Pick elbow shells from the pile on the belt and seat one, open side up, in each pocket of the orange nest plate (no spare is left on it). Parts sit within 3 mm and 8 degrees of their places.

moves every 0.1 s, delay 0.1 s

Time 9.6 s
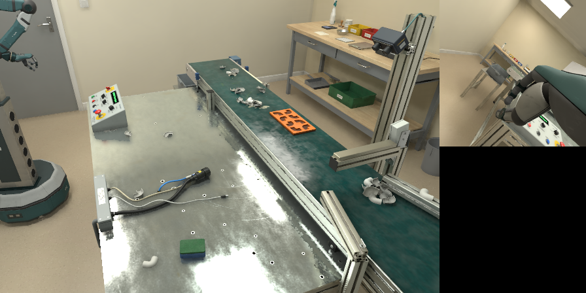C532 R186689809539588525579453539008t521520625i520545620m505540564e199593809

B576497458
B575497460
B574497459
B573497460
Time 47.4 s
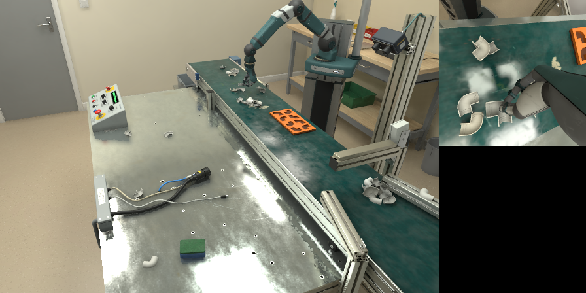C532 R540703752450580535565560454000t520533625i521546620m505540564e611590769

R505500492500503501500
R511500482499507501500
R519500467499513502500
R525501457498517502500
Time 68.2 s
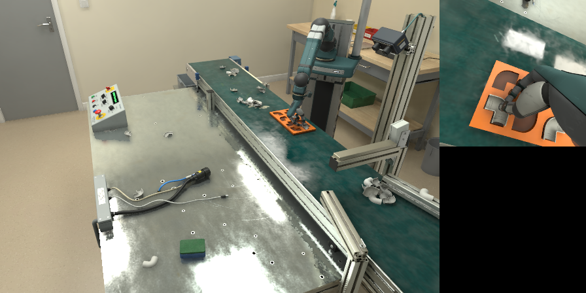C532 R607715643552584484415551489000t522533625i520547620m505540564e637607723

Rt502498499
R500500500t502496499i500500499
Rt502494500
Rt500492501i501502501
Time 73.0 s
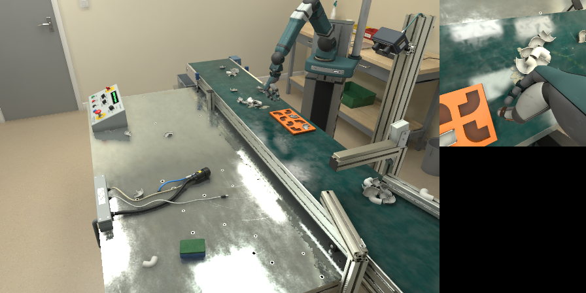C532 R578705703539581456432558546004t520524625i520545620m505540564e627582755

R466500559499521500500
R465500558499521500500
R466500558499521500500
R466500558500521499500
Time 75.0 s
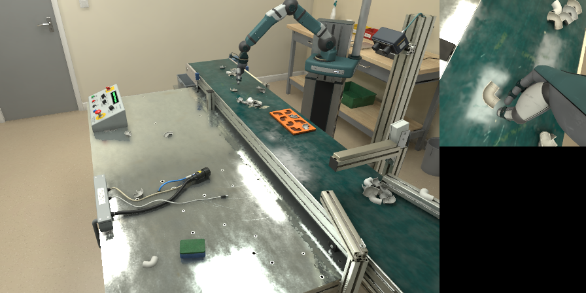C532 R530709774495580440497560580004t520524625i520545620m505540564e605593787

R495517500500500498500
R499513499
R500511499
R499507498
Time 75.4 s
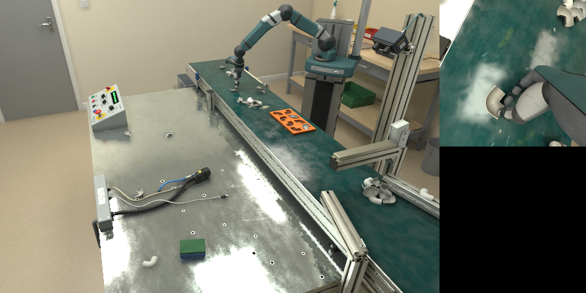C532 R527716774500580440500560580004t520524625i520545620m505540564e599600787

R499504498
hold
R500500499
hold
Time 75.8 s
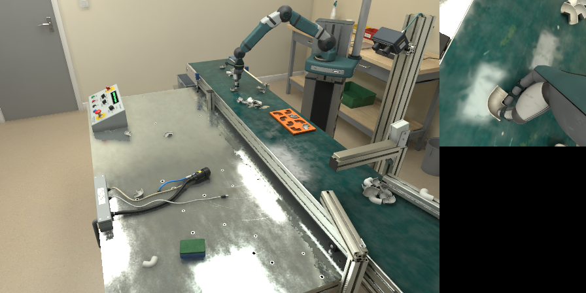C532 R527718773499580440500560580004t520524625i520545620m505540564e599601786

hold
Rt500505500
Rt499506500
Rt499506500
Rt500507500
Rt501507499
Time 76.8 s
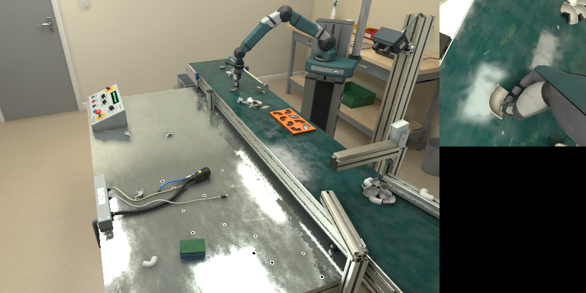C532 R527718773499580440500560580000t520533625i520546620m505540564e599601786

Rt502506498
hold
Ri501500500
hold
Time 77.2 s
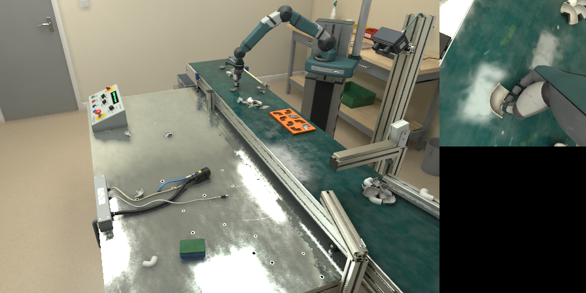C532 R527718773499580440500560580000t520535625i520547620m505540564e599601786

R500497500
R500492500
R500483500
R501476499
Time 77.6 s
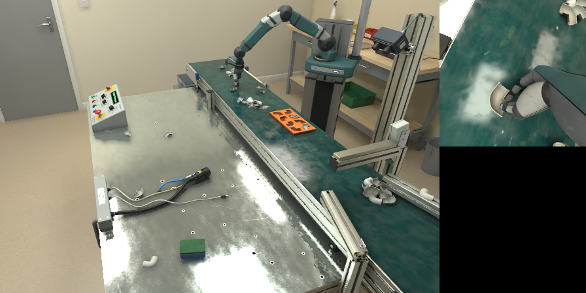C532 R527717773499580440500560580000t521536624i521549621m505540564e599601786

R503471494500499500500
R506472488
R508479484500499499500
R509488485500499499500
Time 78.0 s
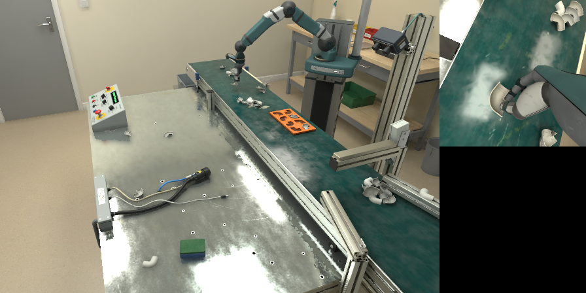C532 R528706771500580440499560580000t521536624i521549621m505540564e604594785

R505495490
hold
hold
hold
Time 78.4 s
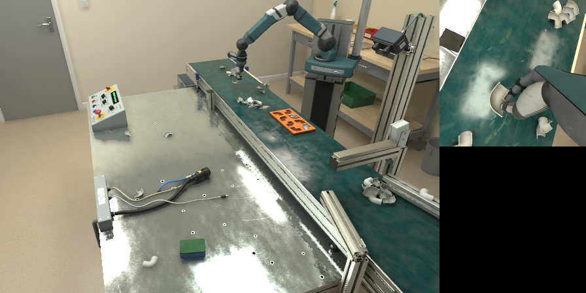C532 R531703767501580440499560580000t521536624i521549621m505540564e606592783

R506500491500499500500
R512500479500498500500
R520500462500497501500
R527500451500496501500
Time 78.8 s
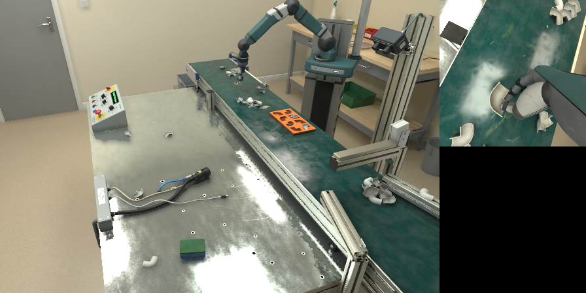C532 R534703761502580440497560580000t521536624i521549621m505540564e607591782

R532501444500495501500
R533500442499495501500
R532500442499495501500
R532500442499494502500
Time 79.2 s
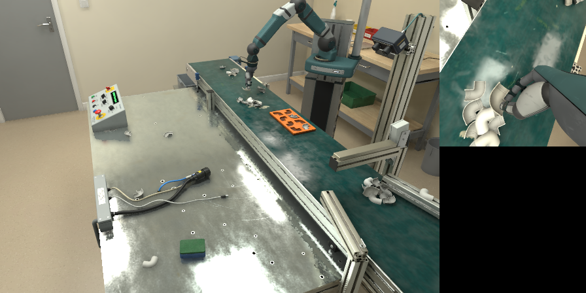C532 R547703738504579439491561579000t521536624i521549621m505540564e613586772

R532501443499494501500
R532500442499494501500
R532500442499494501500
R532500442499494501500
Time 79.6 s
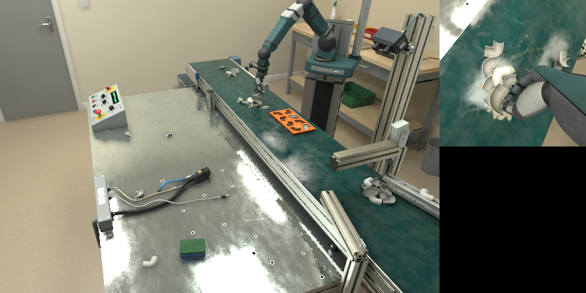C532 R561703715508579439483561577000t521536624i521549621m505540564e620585761

R532501441498494501500
R533501441498494501500
R533500441498495501500
R533500442498495501500
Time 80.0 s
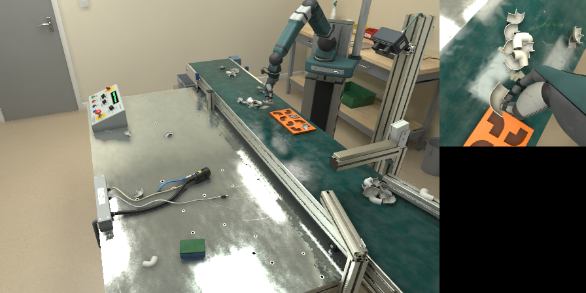C532 R575704691512578438476563574000t521536624i521549621m505540564e626586750

R532500442498495501500
R532501442498496500500
R532501441498497500500
R533501442498497500500
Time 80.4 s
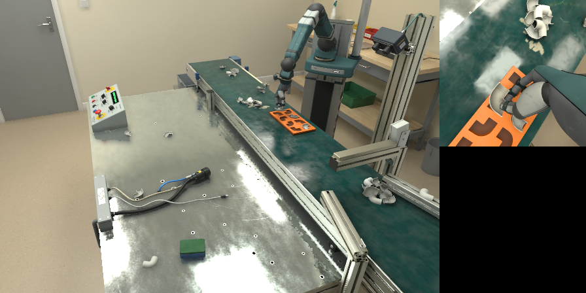C532 R588704667515576437471564571000t521536624i521549621m505540564e632591739

R533500443498497500500
R531500446498497500500
R525500457
R517501470498499500500
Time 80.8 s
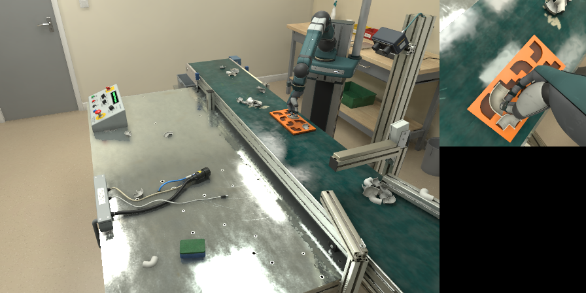C532 R601704644518575437469565569000t521536624i521549621m505540564e638599728

R509500485
hold
hold
hold
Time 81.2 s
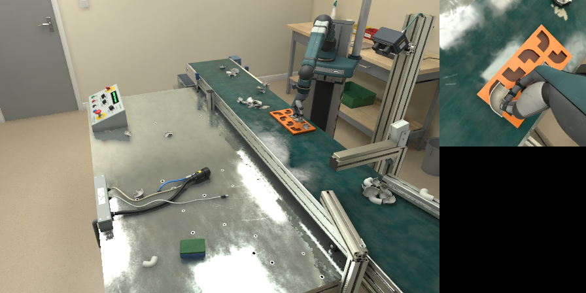C532 R605704638518574436468566568000t521536624i521549621m505540564e640603724

R498504499503500498500
R496507498507501496500
R494511496511501495500
R494513496513501494500
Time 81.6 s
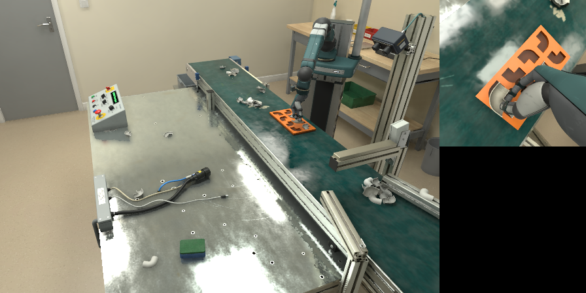C532 R604706638520578441471562572000t521536624i521549621m505540564e639606722

R496514498510500495500
R498513499506500497500
R499512500
R499511500
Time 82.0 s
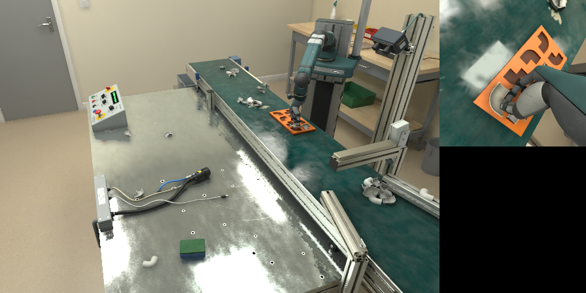C532 R602712637524584451475554580000t521536624i521549621m505540564e636620717

R499507500500500500500
R500505501
R500502501
hold
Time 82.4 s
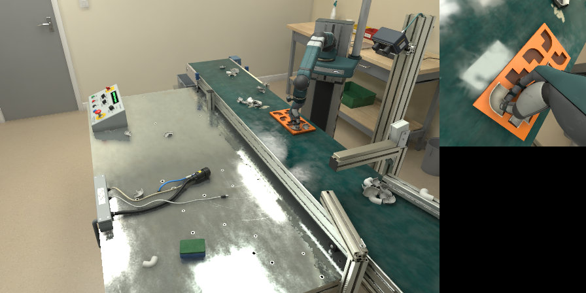C532 R602715638524584451475554580000t521536624i521548621m505540564e636623716

Rt502505499
Rt503504499
Rt501496500i499496499
Rt501497499i499496498
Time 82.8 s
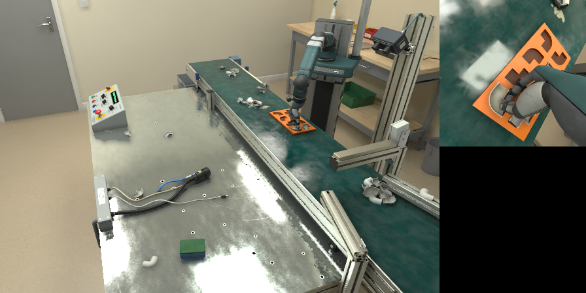C532 R602714638524584451475554580000t522535624i521548621m505540564e636623717

Ri499496498
Rt500498499i499495497
Rt499496500
Rt497494500
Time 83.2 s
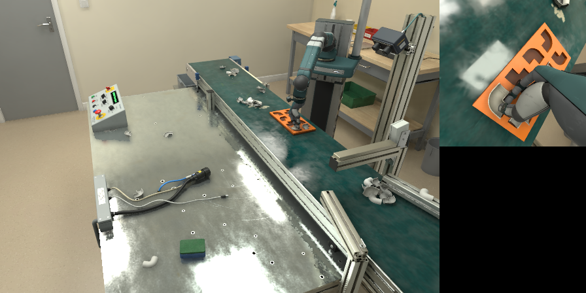C532 R602715638524584451475554580000t522530624i520544619m505540564e636623716

Rt496492501i500499500
hold
Rt501500500i500503502
Rt501502500
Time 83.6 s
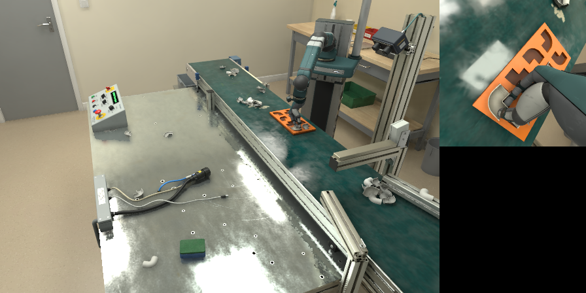C532 R602715638524584451475554580004t518523625i520542618m505540564e636623716

hold
hold
Rt499500500
R500498500
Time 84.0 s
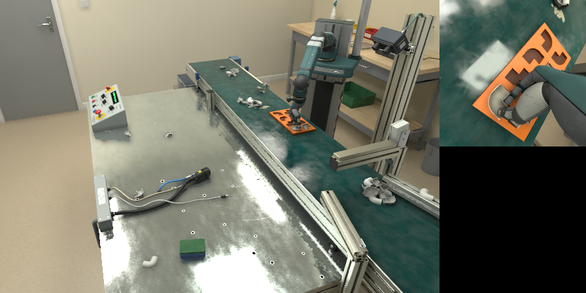C532 R602715638524584451475554580003t520525624i520545620m505540564e636623716

R500496501t499499500
R500489502
R500481502
R502478502497500501500
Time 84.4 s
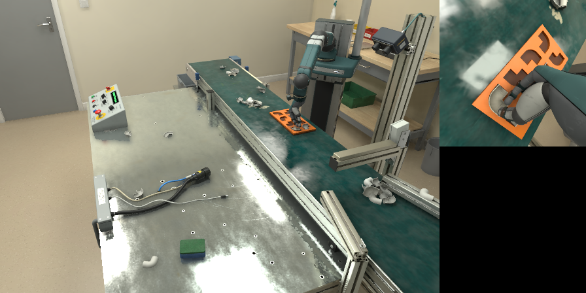C532 R602712638524584451475554580003t519524624i520545620m505540564e636622717

R506482503494500503500
R510489503491499504500
R512496504489498505500
R511500504489498505500
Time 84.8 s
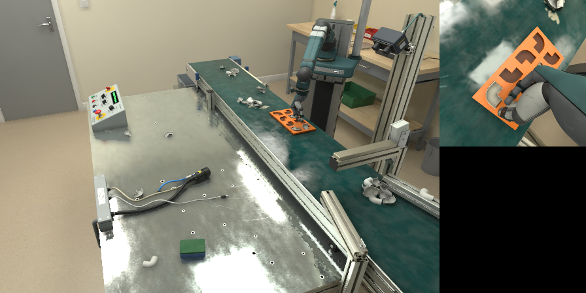C532 R605705639521580443471561574004t519524624i520545620m505540564e639610721

R508501503492499504500
R505501502495500502500
hold
hold
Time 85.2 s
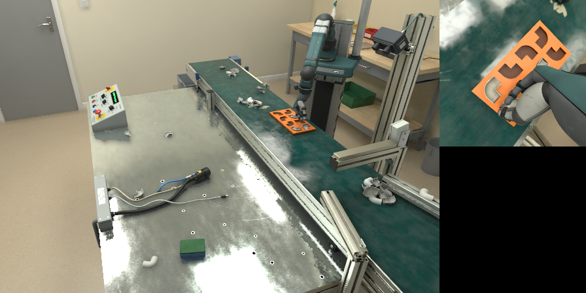C532 R608705639518574435468567567003t519524624i520545620m505540564e642602724

hold
R494500508500502500500
R487500518500505500500
R478499533500510499500
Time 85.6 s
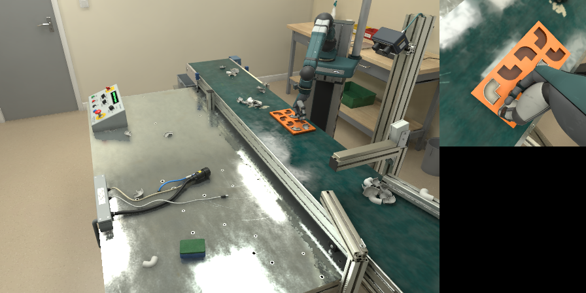C532 R606705641517574435469567568004t519524624i520545620m505540564e641601725

R471499543500513499500
R466500550500515499500
R464500552500516499500
R464500552500517499500
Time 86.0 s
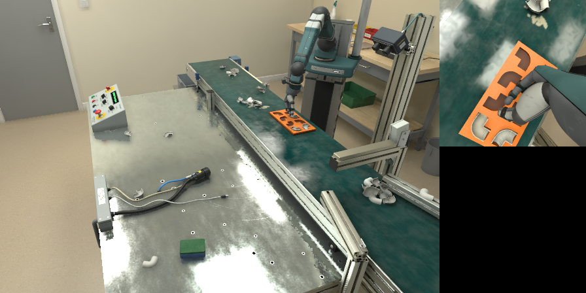C532 R594705659505574433483567572004t519524624i520545620m505540564e637594732

R464500551500518499500
R465500551500518499500
R465500551500518499500
R464500552500518499500
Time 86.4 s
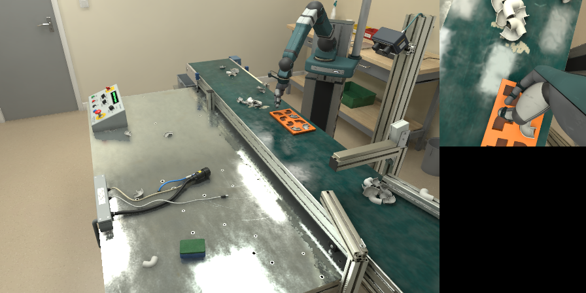C532 R579705680489573433502567574004t519524624i520545620m505540564e631589742

R464500551500518500500
R464500551499518500500
R464500551499519500500
R464500551500519499500
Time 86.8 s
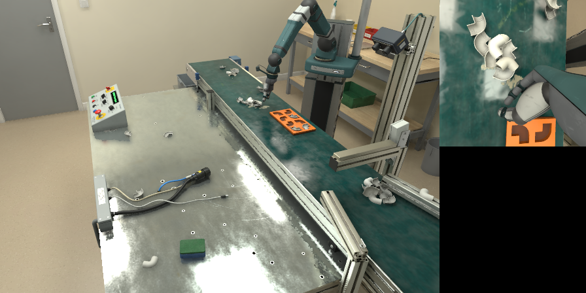C532 R563705701472573437521568570004t519524624i520545620m505540564e625586751

R464500550500518499500
R464500549500518499500
R466501547499517500500
R474500537499513500500
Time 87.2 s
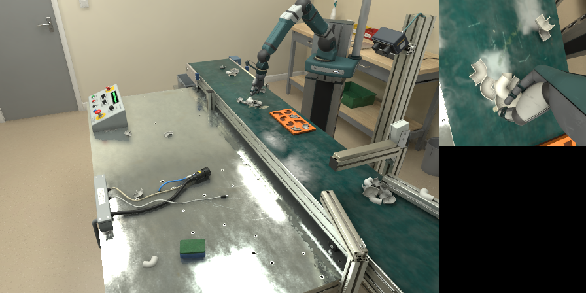C532 R548705721458573446539568562004t519524624i520545620m505540564e618587760

R482500525500509500500
R491500512500505500500
hold
hold
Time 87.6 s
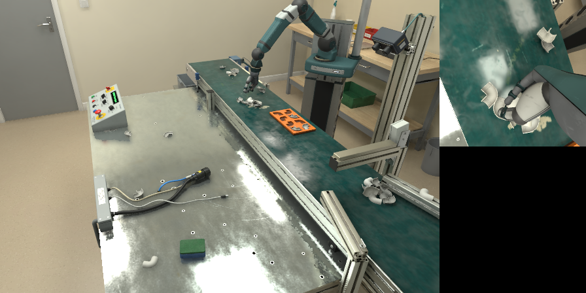C532 R541705730452573451546568557004t519524624i520545620m505540564e615588765

R500500501
hold
R496504505501501498500
R493510510502503495500
R489516515503504493500
